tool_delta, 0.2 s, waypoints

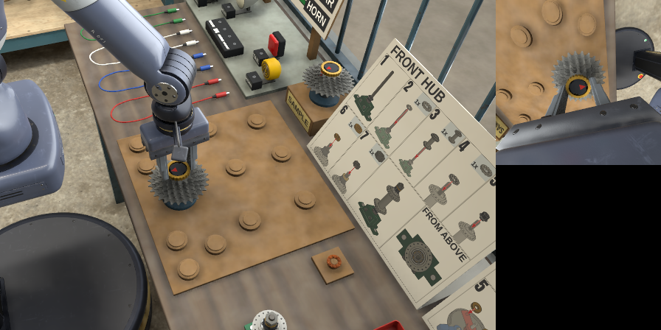R -84 735 592, 0 100 0, -88 1 -48, 44. Base. Camera 828, 5 77 63, 100 -7 0

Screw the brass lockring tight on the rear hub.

R501500500499499555488 B500500500
